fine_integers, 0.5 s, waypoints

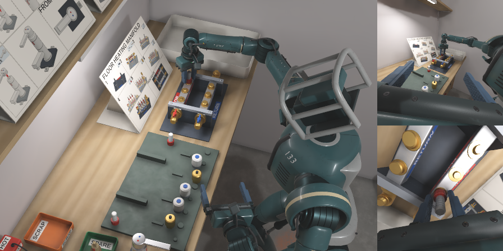R 446 -544 904, 0 0 -100, 80 59 0, 35. L 322 160 1113, 23 -97 -7, -97 -22 -12, 110. Base. Camera 431 953 2241, 0 -68 -74, -100 -5 4
44585,-54398,90448,-14153,-28040,7,3484,32158,16010,111308,13891,-12364,14244,11000,0,0,0

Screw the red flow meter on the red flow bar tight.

44584,-54400,90348,-22503,-21906,3,2161,32158,16010,111311,13890,-12365,14245,11000,3,-1,0
